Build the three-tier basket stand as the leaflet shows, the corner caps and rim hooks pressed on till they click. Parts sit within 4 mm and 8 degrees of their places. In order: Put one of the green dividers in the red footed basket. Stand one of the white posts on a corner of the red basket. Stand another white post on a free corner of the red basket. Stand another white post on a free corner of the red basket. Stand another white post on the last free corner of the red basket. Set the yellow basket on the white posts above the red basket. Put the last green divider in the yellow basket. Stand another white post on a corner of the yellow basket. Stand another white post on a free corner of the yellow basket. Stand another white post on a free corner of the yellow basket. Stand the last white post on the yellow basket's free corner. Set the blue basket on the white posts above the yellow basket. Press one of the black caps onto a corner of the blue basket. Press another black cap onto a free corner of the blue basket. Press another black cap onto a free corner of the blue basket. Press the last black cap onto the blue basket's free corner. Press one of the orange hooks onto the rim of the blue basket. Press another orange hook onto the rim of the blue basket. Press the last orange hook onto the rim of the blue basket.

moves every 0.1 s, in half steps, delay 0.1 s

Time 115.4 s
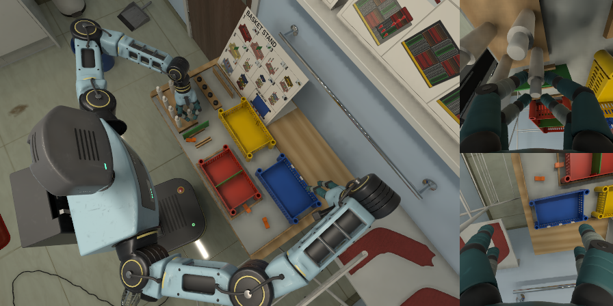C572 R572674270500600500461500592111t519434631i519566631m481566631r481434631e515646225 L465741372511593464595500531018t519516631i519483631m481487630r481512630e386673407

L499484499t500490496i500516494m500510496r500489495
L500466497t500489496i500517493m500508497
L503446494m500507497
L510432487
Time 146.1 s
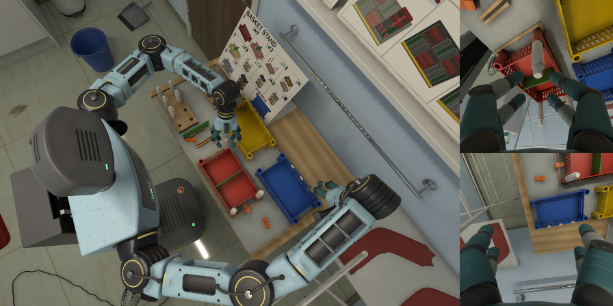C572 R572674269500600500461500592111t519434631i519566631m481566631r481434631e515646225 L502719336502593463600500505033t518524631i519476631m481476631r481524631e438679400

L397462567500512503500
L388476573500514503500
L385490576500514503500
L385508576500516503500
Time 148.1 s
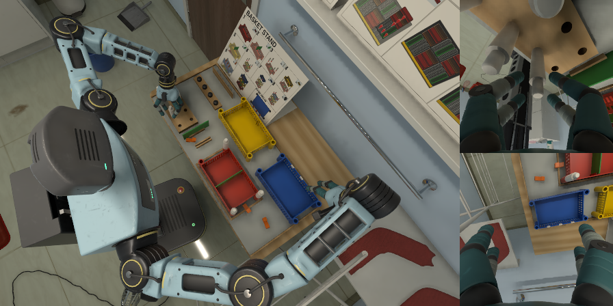C572 R572674270500600500461500592111t519434631i519566631m481566631r481434631e515646226 L443741376492593463598500479033t518524631i519476631m481476631r481524631e374666402

hold
L500500497
Lt500496500i500505500m500504500r500496500
L501498496t500490500m500510500r500490500
L500498497t500496500i500505500m500505500r500495500
Lt500495500i500505500m500505500r500495500
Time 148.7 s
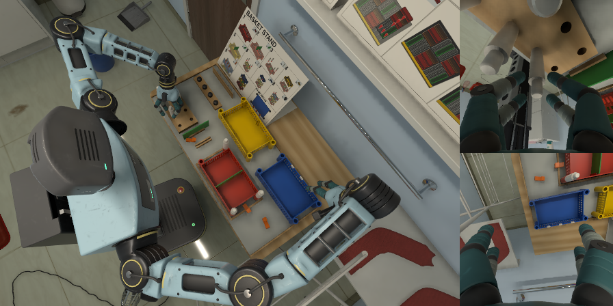C572 R572674270500600500461500592111t519434631i519566631m481566631r481434631e515646226 L443741376492593463598500479026t518521631i519479631m481479631r481521631e375666402

Lt500497500i500505500m500503500r500496500
Lt500496499i500506498m500506498r500494498
Lt500488495i500519492m500518492r500482492
Lt500481491i500530484m500528485r500473485
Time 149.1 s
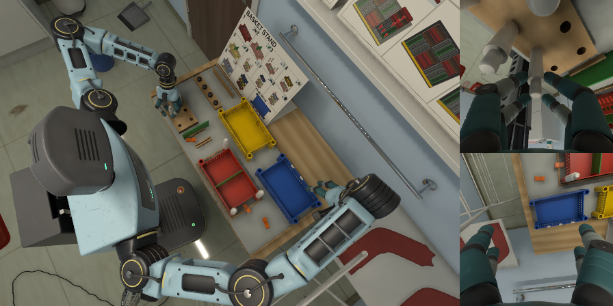C572 R572674270500600500461500592111t519434631i519566631m481566631r481434631e515646226 L443741375492593463598500479019t518517631i519482631m481484631r481516631e375666402

L499498499t500483492i500526487m500521489r500479489
L499484499t500484493i500525488m500514493r500486493
L499468499500502500500t500486494i500523489m500512494r500488494
L500454492t500486495i500522490m500511495r500489495
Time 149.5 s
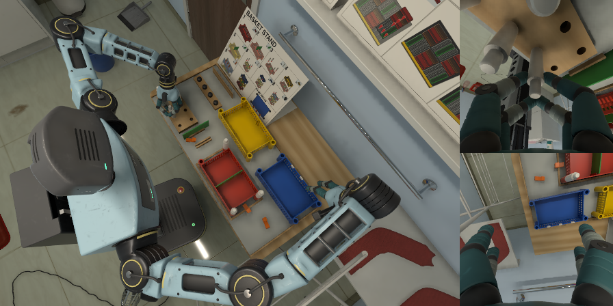C572 R572674270500600500461500592111t519434631i519566631m481566631r481434631e515646226 L443740376492593463598500479015t518515630i519483631m481495627r481506627e375666402

L505444483500504500500t500487495i500521491m500510495r500490495
L519432460500510500500t500488496m500509496r500490496
L536424437500518500500i500519492r500491496
L547422414500524500500t500489496m500508497r500492497
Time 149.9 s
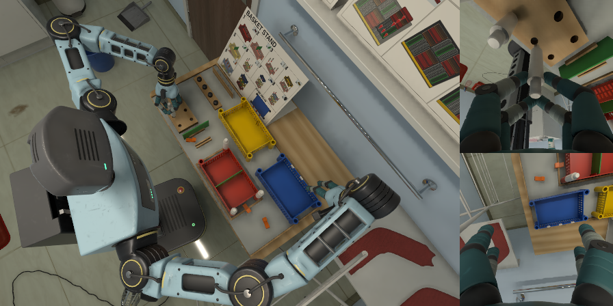C572 R572674270500600500461500592111t519434631i519566631m481566631r481434631e515646226 L445730373492593464597500477016t518515630i519483631m481494627r481506627e374666402

L553428404500528500500i500517493m500507497r500493497
L556440396500530500500t500490496m500506497r500494497e642534534
L560450391500530500500t500491497i500515495m500505498r500495498e659530523
L562464387500532500500i500514495m500504498r500496498
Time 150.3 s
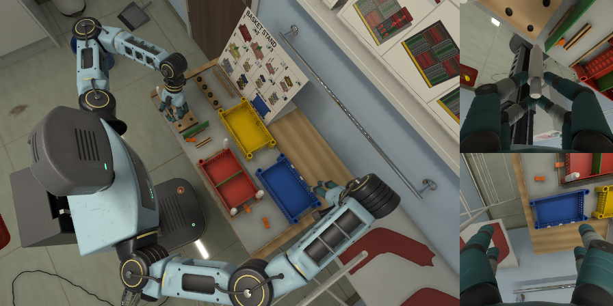C572 R572674270500600500461500592111t519434631i519566631m481566631r481434631e515646226 L454718357486593466592500461016t518515630i519483631m481494628r481506628e393673408

L562478384500532500500t500492497
L562496384497530500500i500513495m500503498r500497498
L563510386497528500500m500503499r500497499
L556526396497524500500t500493498
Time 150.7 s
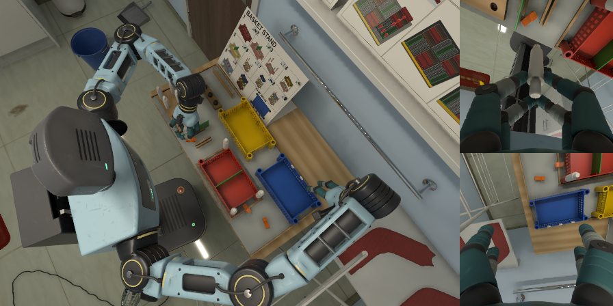C572 R572674270500600500461500592111t519434631i519566631m481566631r481434631e515646226 L465713337479593470583501444016t518515630i519483631m481494628r481506628e424677407

L547536411497518497500t500492498i500514495
L530542440497512497500
L515540467t500492497i500513495
L504528487t500493497i500511496m500501499r500499499
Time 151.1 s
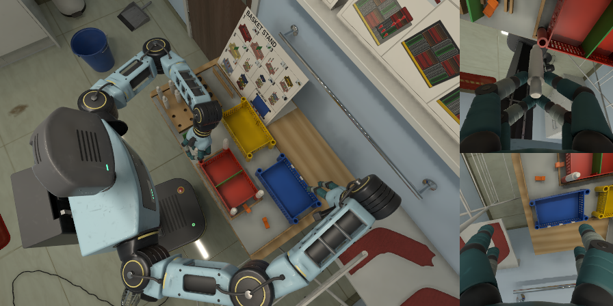C572 R573674269500600500461500592111t519434631i519566631m481566631r481434631e515646226 L474719321474593473575501434016t518515631i519483631m481493628r481507628e444681397

Lt500494498i500510497m500500499r500500499
Lt500495498i500509497m500499500r500501500
Lt500494498i500511496m500501499r500499499
Lt500493497i500513495m500503499r500497499
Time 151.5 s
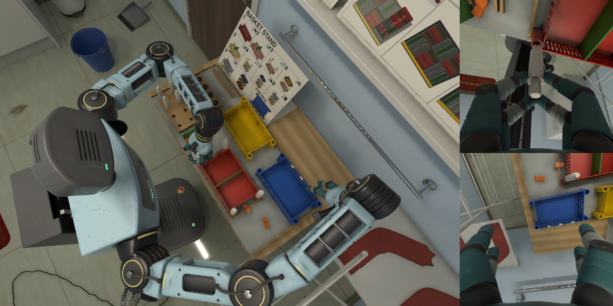C572 R572674269500600500461500592111t519434631i519566631m481566631r481434631e515646226 L475722319475593472574500433017t518516631i519483631m481493628r481508628e445683396

Lt500492497i500514495m500504498r500496498
L500502500m500504498r500496498
L500506500501502501500t500491497i500515494m500505498r500495498
L500508500
L499510499
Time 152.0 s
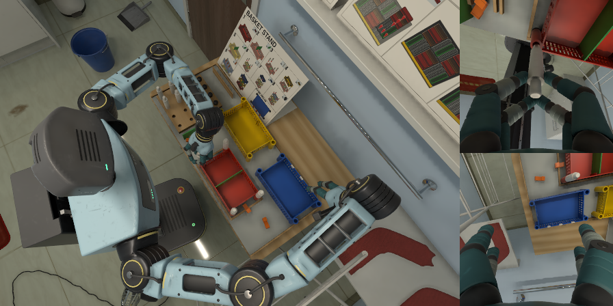C572 R572674269500600500461500592111t519434631i519566631m481566631r481434631e515646226 L475723319475593472574500433016t518515630i519483631m481494627r481507627e445683396

L497510500
L497510500
L497510500
L497512500
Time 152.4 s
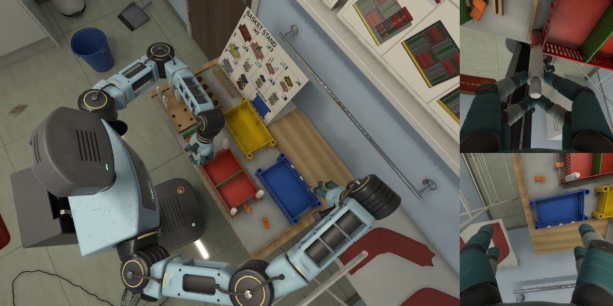C572 R572674269500600500461500592111t519434631i519566631m481566631r481434631e515646226 L476725319474593473574501432016t518515630i519483631m481494627r481506627e445684395

L497512500
L497512500
L497510500
L497510500
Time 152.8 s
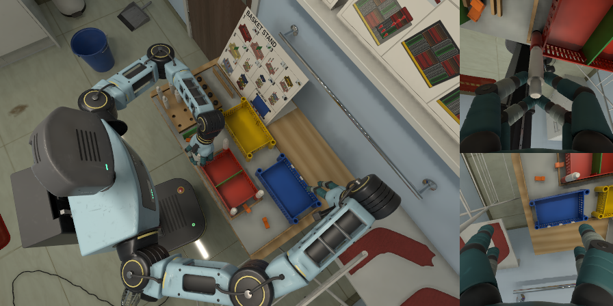C572 R572674269500600500461500592111t519434631i519566631m481566631r481434631e515646226 L476727319474593473574501432016t518515630i519483631m481494627r481506627e445685395

L497510500
L497510500
L497508500
hold
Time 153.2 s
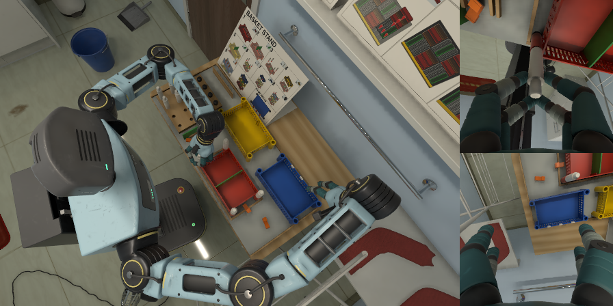C572 R572674269500600500461500592111t519434631i519566631m481566631r481434631e515646226 L475729319474593473574501432016t518515630i519483631m481494627r481506627e444686395

hold
Lt500493498i500512496m500504499r500496499
Lt500497499i500504498m500501499r500499499
Lt500501500i500499500m500499500r500501500
Lt500503500i500497500m500497500r500503500
Lt500505500i500495500m500495500r500505500
Lt500508500i500492500m500488502r500512502
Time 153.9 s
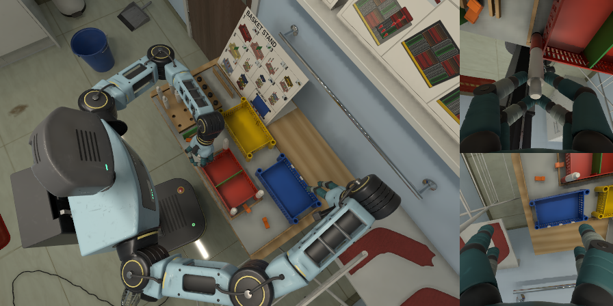C572 R572674269500600500461500592111t519434631i519566631m481566631r481434631e515646226 L475729319474593473574501432020t518517631i519481631m481492628r481508628e444686395

Lt500506500i500495500m500487502r500513502
Li500498500m500489502r500511502
L499498499m500493502r500507502
L499486499
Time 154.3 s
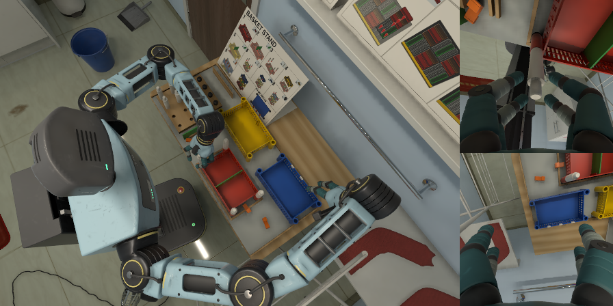C572 R572674269500600500461500592111t519434631i519566631m481566631r481434631e515646226 L475729319474593473574501432033t518524631i519475631m481479630r481521630e444686395

L497470500m500497501
L499448501501498499500r500502500
L501432504503494500500t500505500i500495500m500494500r500506500
L522420521508484500500t500517500i500483500m500482500r500518500
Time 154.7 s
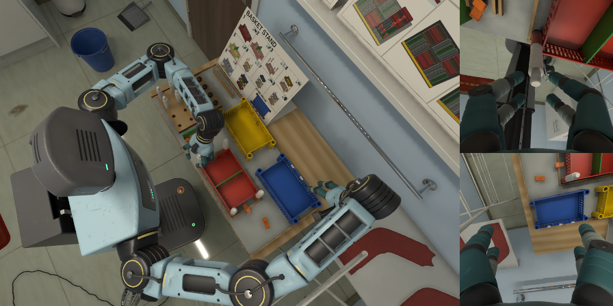C572 R572674269500600500461500592111t519434631i519566631m481566631r481434631e515646226 L476723320475593473574501433033t518524631i519476631m481476631r481524631e445684395

L543418539513474501500t500528500i500472500m500471500r500529500
L560430556517464503500t500535500i500464500m500463500r500537500
L569446561518460501500t500524501
L570464565518458501500t500514500i500482499m500482499r500518499
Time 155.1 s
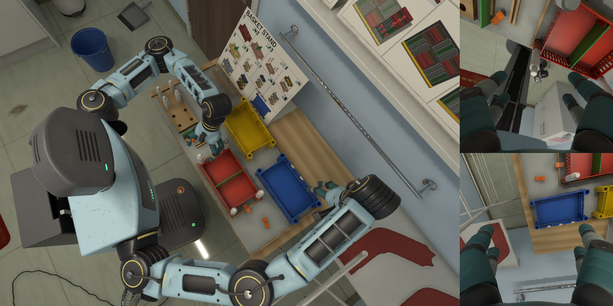C572 R572674269500600500461500592111t519434631i519566631m481566631r481434631e515646226 L484710327478595476585506447094t518557632i519446632m481446632r481554632e446676395

L570478565520458500500t500505499m500493499
L569492564520456500500
L568504562518456498500
L566514558517456497500
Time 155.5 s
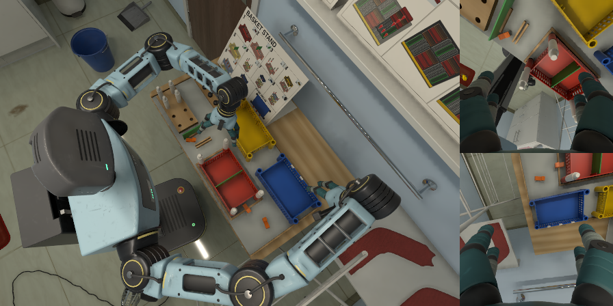C572 R572674269500600500461500592111t519434631i519566631m481566631r481434631e515646226 L497706338483597482595512472112t518565631i519434631m481434631r481566631e448671395

L563522558518456495500
L560532556517456494500
L559540554517456494500
L558548553515456493500
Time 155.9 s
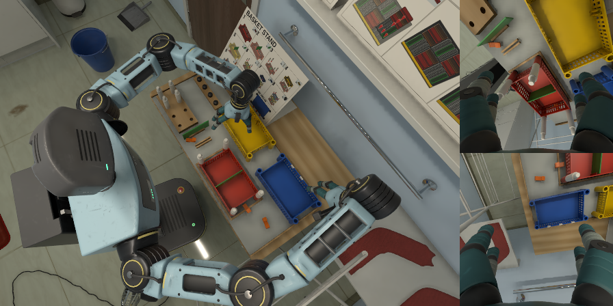C572 R572674269500600500461500592111t519434631i519566631m481566631r481434631e515646225 L508709348488598487599512497112t518566631i519434631m481434631r481566631e450670393

L555556553515456493500
L552570550514456491500e514512488
L550580546514456491500
L542592540513458490500
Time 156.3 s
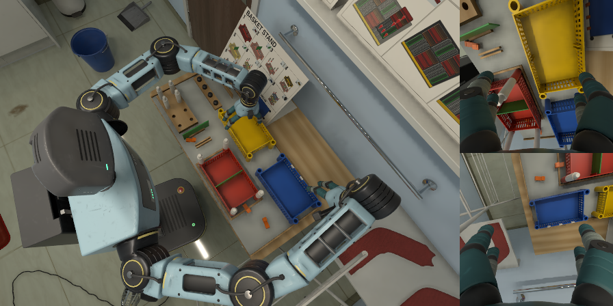C572 R572674269500600500461500592111t519434631i519566631m481566631r481434631e515646225 L518719357493600493597508525112t518566631i519434631m481434631r481566631e452672391

L535600533511460491500
L520592522508470491500
L509572511506482494500
L500544503504492496500
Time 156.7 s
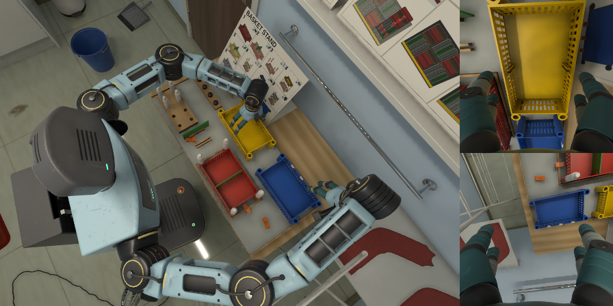C572 R572674269500600500461500592111t519434631i519566631m481566631r481434631e515646225 L526737364499600499587502549112t518566631i519434631m481434631r481566631e454677389

hold
hold
hold
hold
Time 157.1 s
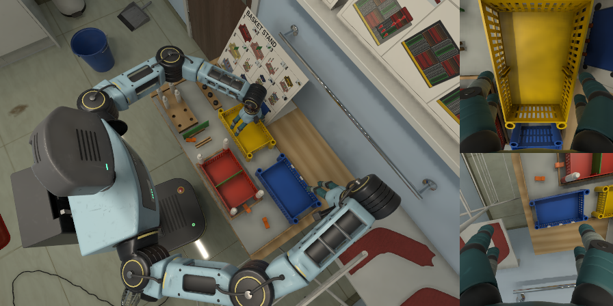C572 R572674269500600500461500592111t519434631i519566631m481566631r481434631e515646225 L526741364500600500586500551112t518566631i519434631m481434631r481566631e454680389

Lt500502500i500499500m500498500r500501500
Lt500509496i500492496m500492496r500508496
Lt500518490i500482490m500482490r500518490
Lt500524485i500475484m500476484r500524484
Lt500520486i500478485m500478485r500522485
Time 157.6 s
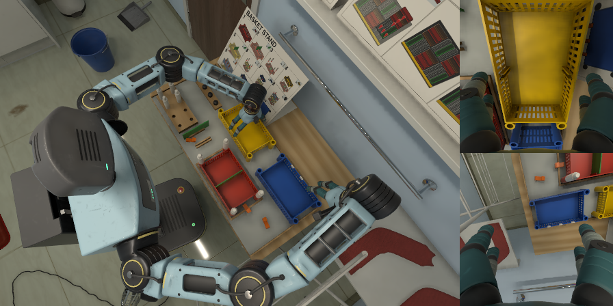C572 R572674269500600500461500592111t519434631i519566631m481566631r481434631e515646225 L526741364500600500586500551112t518574627i519428628m481427628r481573628e454680389

Li500486489m500486489
hold
hold
hold
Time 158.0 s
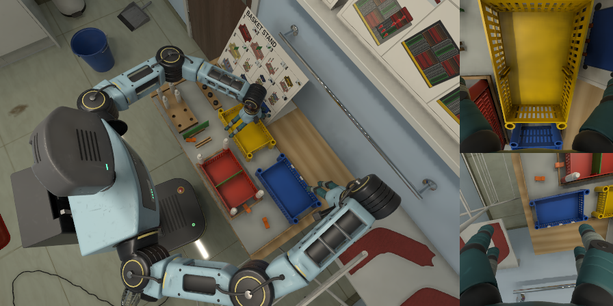C572 R572674269500600500461500592111t519434631i519566631m481566631r481434631e515646225 L526741364500600500586500551112t518594613i519406613m481406613r481595613e454680389

L497510500t500495504i500506504m500506504r500494504
L496524501m500506504r500494504
L496536501t500495503i500505503
L496540501t500497502i500502501m500503502r500497502
L497538500t500497503i500506504m500505504r500495504
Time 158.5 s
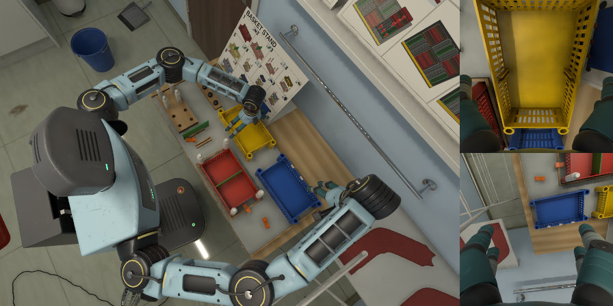C572 R572674269500600500461500592111t519434631i519566631m481566631r481434631e515646225 L526745364500600500586500551112t518589617i519413618m481411617r481589617e454681388

L497532500t500499501i500499500m500501501r500499501
L497520500i500498499
Lt500500499i500497498m500499499r500501499
hold
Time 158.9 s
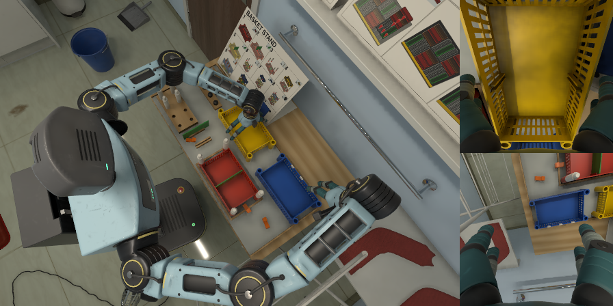C572 R572674269500600500461500592111t519434631i519566631m481566631r481434631e515646225 L526751364500600500586500551112t518587619i519414619m481414619r481586619e454684388

Lt500496502i500504502m500504502r500496502
Lt500494503
Lt500495503i500505502m500505502r500495502
Lt500495503i500505502m500504502r500496502
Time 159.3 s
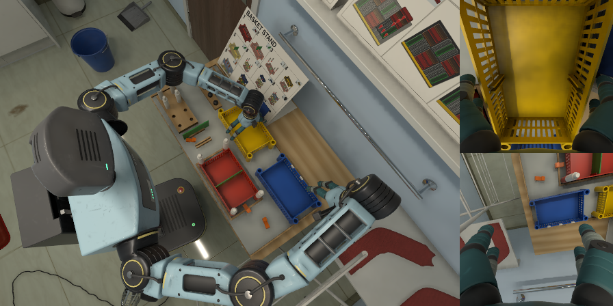C572 R572674269500600500461500592111t519434631i519566631m481566631r481434631e515646225 L526751364500600500586500551112t518582621i519416620m481416620r481584620e454684388

Lt500495504i500505503m500505503r500495503
Lt500495504i500506504m500505504r500494504
Lt501500500m500505504
Lt500497501i500499500m500501500r500499500
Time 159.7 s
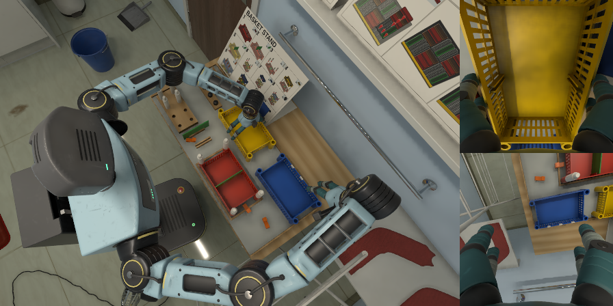C572 R572674269500600500461500592111t519434631i519566631m481566631r481434631e515646225 L526751364500600500586500551112t518579624i519420622m481420623r481579623e454684388

Lt500488505i500513506m500514506r500487506
Lt500477509i500529510m500530510r500470510
Lt500470510i500542511m500543511r500458511
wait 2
L496486499
